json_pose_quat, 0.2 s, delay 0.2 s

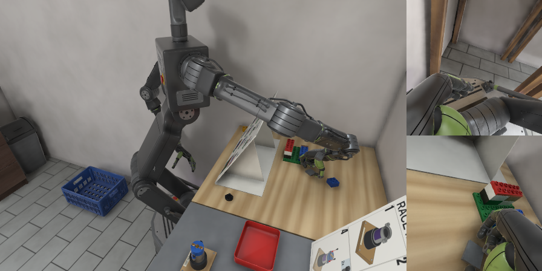R 457 -365 783, -1 0 -100, -15 99 0, 27, tips 16 18 107, 16 76 107, 6 44 74, -10 40 66, -21 39 60. L -9 111 556, -35 -70 -63, -94 27 21, 96, tips 15 12 123, 21 -106 124, 4 -106 125, -12 -107 122, -28 -104 102. Base. Camera -155 -1000 1464, 21 83 -53, 96 -27 -4
{"right": {"position": [0.457, -0.365, 0.783], "rotation": [0.004, 0.074, -0.997, 0.002], "gripper": 0.027, "thumb": [0.016, 0.018, 0.107], "index": [0.016, 0.076, 0.107], "middle": [0.006, 0.044, 0.074], "ring": [-0.010, 0.040, 0.066], "little": [-0.021, 0.039, 0.060]}, "left": {"position": [-0.009, 0.111, 0.556], "rotation": [0.395, 0.577, -0.693, 0.174], "gripper": 0.096, "thumb": [0.015, 0.012, 0.123], "index": [0.021, -0.106, 0.124], "middle": [0.004, -0.106, 0.125], "ring": [-0.012, -0.107, 0.122], "little": [-0.028, -0.104, 0.102]}, "base": [0.000, 0.000, 0.000]}

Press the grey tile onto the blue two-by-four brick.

{"right": {"position": [0.457, -0.364, 0.774], "rotation": [0.005, 0.072, -0.997, 0.002], "ring": [-0.010, 0.040, 0.067], "little": [-0.021, 0.038, 0.059]}, "left": {"rotation": [0.395, 0.577, -0.693, 0.175], "ring": [-0.013, -0.107, 0.122]}}
